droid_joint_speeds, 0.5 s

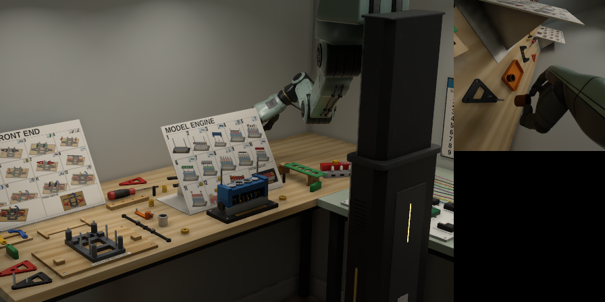R joints 38 50 49 51 -92 -130, 747 -300 952, 59 -4 -80, 9 100 2, 13, tips 22 33 129, 24 78 131, 8 53 78, -14 51 70. Torso joints 645. Base. Camera -1143 1420 1648, 74 -61 -29, -64 -77 0

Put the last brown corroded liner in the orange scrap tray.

[-0.11, -0.07, 0.05, -0.03, 0.08, 0.07, 1.00, 0.000, 0.000, 0.000, 0.000, 0.000, 0.000, 0.000, 0.000, 0.000, 0.000, 0.000, 0.000, 0.000, -0.001, 0.000, 0.000]
